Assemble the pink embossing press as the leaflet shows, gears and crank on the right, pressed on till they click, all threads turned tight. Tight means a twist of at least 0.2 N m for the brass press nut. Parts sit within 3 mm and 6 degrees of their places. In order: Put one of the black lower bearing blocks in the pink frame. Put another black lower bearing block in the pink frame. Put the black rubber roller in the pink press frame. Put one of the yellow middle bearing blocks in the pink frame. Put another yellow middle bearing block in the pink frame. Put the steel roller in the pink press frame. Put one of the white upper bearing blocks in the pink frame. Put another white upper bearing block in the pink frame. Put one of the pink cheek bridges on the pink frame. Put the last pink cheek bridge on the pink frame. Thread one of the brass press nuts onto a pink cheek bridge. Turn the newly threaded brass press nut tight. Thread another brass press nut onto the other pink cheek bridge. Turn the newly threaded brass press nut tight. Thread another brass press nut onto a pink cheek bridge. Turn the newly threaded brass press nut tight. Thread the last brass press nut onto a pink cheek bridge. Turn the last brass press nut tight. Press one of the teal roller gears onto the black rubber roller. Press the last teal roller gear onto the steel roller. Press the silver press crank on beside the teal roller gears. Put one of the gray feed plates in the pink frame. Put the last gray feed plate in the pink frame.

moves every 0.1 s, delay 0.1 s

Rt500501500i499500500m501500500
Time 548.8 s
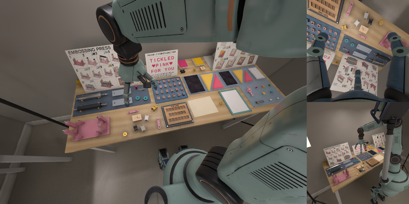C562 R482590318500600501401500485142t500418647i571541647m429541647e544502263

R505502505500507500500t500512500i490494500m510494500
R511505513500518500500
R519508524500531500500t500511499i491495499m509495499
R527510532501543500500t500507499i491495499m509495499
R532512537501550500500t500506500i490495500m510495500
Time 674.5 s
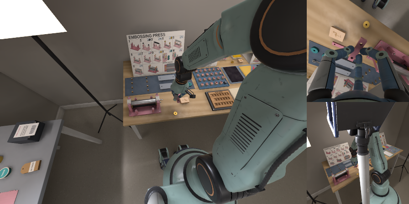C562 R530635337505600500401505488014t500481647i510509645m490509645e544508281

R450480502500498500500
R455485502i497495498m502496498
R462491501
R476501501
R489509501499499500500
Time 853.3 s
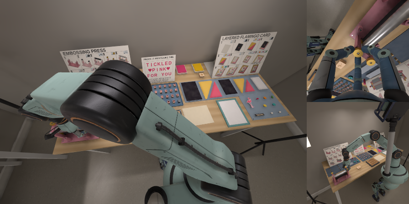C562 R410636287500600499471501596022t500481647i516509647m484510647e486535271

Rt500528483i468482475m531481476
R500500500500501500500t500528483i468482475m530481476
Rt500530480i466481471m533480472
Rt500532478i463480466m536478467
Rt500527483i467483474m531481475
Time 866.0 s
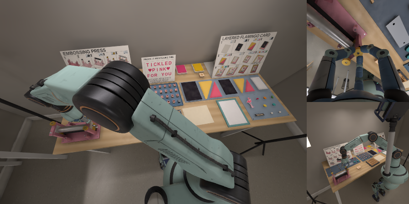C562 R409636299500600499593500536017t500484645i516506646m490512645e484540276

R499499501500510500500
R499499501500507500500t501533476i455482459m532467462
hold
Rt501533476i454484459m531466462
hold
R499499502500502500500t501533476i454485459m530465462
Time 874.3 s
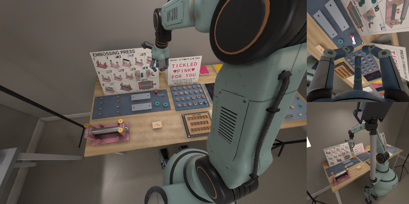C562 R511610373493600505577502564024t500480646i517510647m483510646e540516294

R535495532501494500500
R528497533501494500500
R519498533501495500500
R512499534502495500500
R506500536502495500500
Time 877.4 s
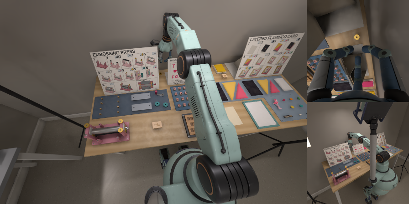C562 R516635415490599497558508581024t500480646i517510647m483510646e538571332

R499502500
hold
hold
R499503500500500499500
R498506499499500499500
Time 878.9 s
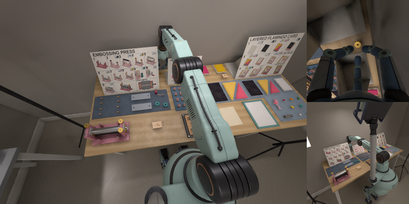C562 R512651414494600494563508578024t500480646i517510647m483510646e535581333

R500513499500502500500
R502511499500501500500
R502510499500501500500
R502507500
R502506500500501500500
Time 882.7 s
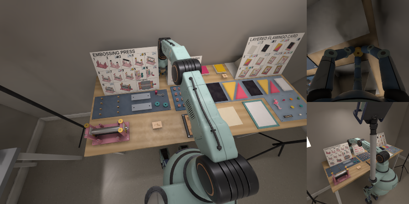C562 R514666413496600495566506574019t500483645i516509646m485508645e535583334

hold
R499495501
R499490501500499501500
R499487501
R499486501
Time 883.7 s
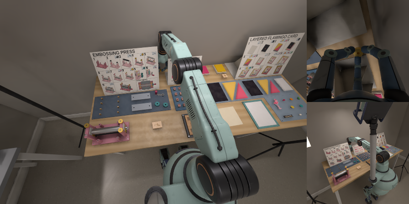C562 R513655414493600495564508576019t500483645i516509646m485508645e535580333

R500484501500497500500
R501482501501497501500
R502482501501497501500
R503480501501497501500
R505481501
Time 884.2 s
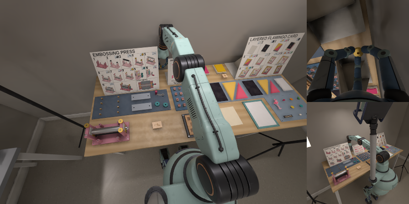C562 R513645414493600495560508580019t500483645i516509646m485508645e536575333

R506479501501498501500
R506480501
R507479501501499501500
R507479501
R506477501501500501500
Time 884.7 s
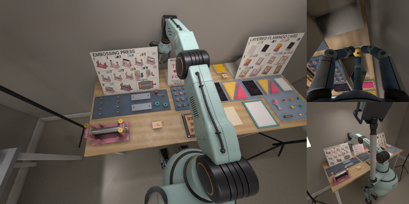C562 R516634415491600497558508581019t500483645i515509646m485508645e538569332

R505475500
R506474499501500501500
R506473499502501501500
R506472498502501500500
R507471495502501499500
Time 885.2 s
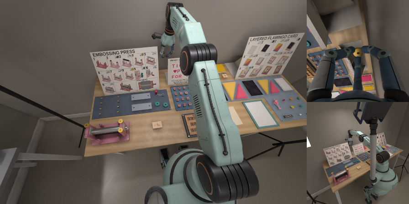C562 R519620415489599500558506581019t500483645i515509646m485508645e540561329

R508472487504501498500
R509475478504500497500
R508481463502497497500
R506489452500494497500
R502494449499490497500
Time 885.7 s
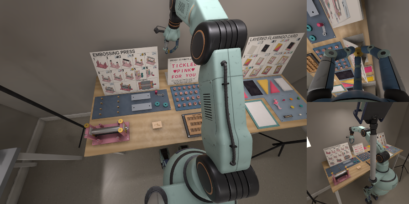C562 R524608405493600505557500582019t500484645i515509646m485508645e542538317

R497497449499485497500
R487500453499476498500
R478502455499468498500
R470506460500461498500
R464508462501454498500
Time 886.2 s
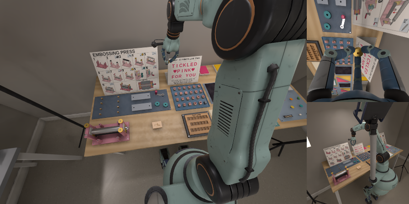C562 R518608377496600504517497599019t500484645i515509646m485508645e541516294

R461508464501452499500
R459508464501451499500
R460509463501451499500
R460509463501451499500
R460509463501451499500t500509496i484490491m514494493
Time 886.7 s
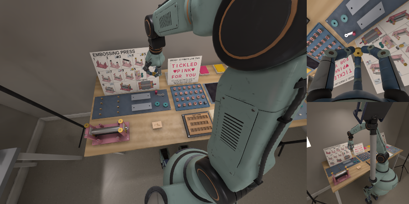C562 R497613356496600504432495573019t500484645i515509646m485508645e535512285

R461508465501452499500
R460508464501451499500
R460509464501451499500
R461509464501452499500
R460509464501452499500
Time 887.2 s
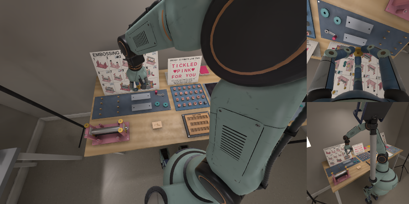C562 R475617336496600504401497490019t500483645i516508646m485509645e528511280

R461509464501452499500
R460509464502451499500
R460509464502452499500
R461508464501452499500i484492491m512493493
R461509463501451499500
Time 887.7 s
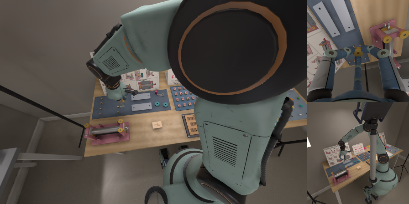C562 R454622316497600504448502415019t500483645i516508646m485509645e518514276

R460509464501451499500
R460509464501452499500
R460509464501451499500
R460509464501451499500
R461509464502452499500
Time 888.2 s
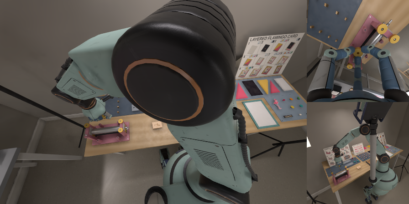C562 R432627296497600504537505407019t500483645i516508646m485508645e503520272

R462509466502454499500
R465508469501457499500
R473506476500467500500
R484504484500479500500
R491502491500488500500
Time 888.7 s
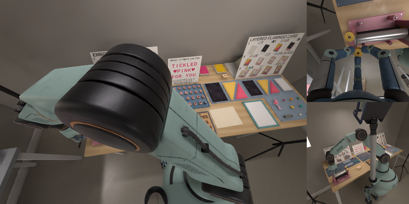C562 R415631280497600504590505457019t500483645i516508646m485508645e492527266

R494501496500493500500
R497500499500497501500
hold
hold
R501500500500500500500
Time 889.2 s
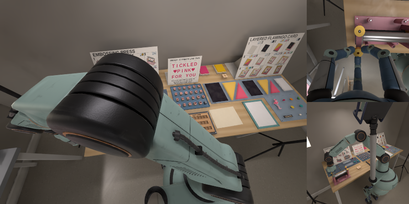C562 R413632278496600504594505465019t500483645i516508646m485508645e491528265

hold
R501501499
R501502499
hold
R501501500
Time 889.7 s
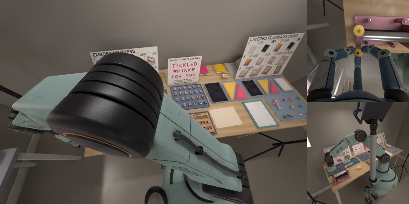C562 R413632278496600504594505465019t500483645i516508646m485508645e491528265

R501501500
R500501500
R500501500
R500502500
R500502500
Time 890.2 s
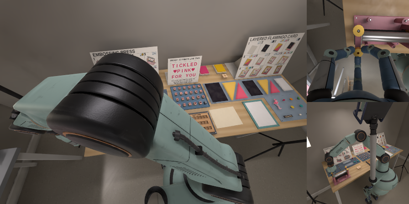C562 R413633278496600504594505465018t500483645i516508646m485508645e491528265

R500502500t501509496i484491491
R500504500
R500505500
R500506500
R500505500
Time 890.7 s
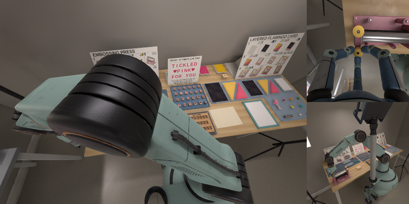C562 R413635278496600504594505465019t500483646i516508646m485508645e490529265

hold
Rt501510495i484491490m512495494
hold
hold
R500501499500508500500
R500502499500518500500
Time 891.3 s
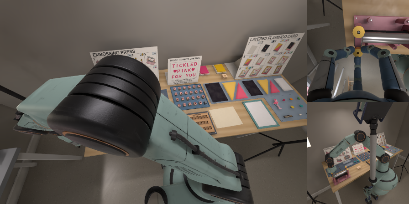C562 R413635278496600504592505461019t500483645i516507645m485508645e490529265

R500502499501534500500
R500501500501550499500
R499501500500557499500t501510495i483493491m511494495
R499501500500558500500
R500501500500558500500
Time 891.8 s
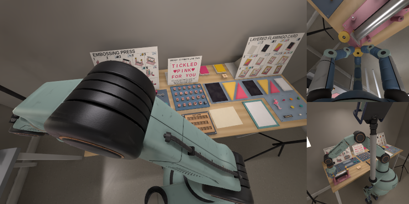C562 R413635278501600506530505405019t500483645i515508645m485508645e488531265

R499502500500558499500
R499501501500558499500
R500501501501559499500
R500502501501559500500
R500501501500558500500
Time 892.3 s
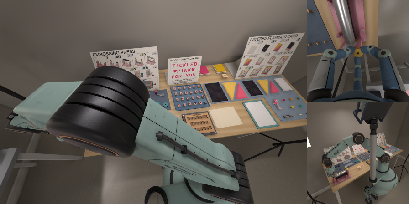C562 R413635278506600502430506429018t500483645i515508645m485508645e485533266

R500501501500558500500
R500502501500557499500
R501501501500557499500
R501501501500558500500
R501501501500558500500
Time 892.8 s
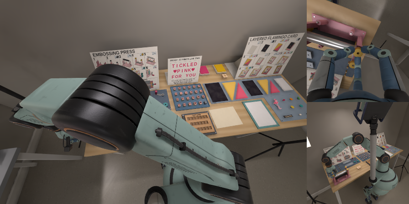C562 R413635278505600496404506528018t500483645i515508645m485508645e486534268

R501501501500558500500
R502501501500558500500
R502501500500558500500
R502501500500558499500
R502501500500558499500
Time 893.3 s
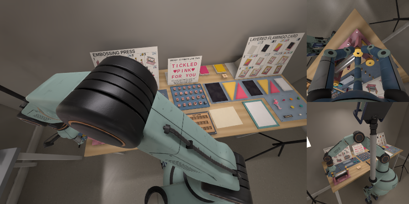C562 R413635278499600493470506595018t500483645i516508645m486508645e488531269

R501501499501557500500t501510496i483492491m510494495
R501501499501558500500
R501501499500558500500
R501501499500558499500t501510496
R501501499500557499500t501510495
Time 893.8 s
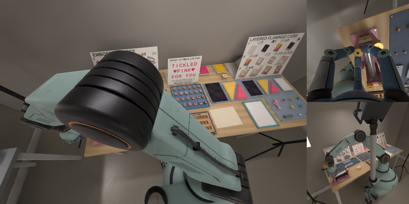C562 R413635278494600497570506571019t500482646i516507645m486508645e491529268

R500501499500554500500t501511495
R501501499501534500500t501511495
Rt501511495m510494495
Rt501511495
Rt501511495i483493491
